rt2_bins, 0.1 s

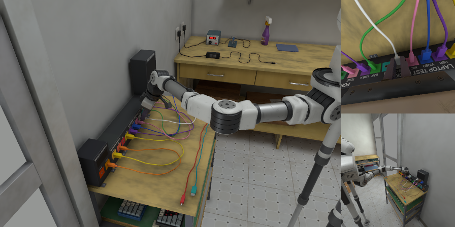R 932 -40 59, 39 0 -92, 0 100 0, 13. Base. Camera 525 847 721, 25 -79 -56, -96 -29 -2

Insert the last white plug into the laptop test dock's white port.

0 128 128 128 128 128 128 190 128 128 128
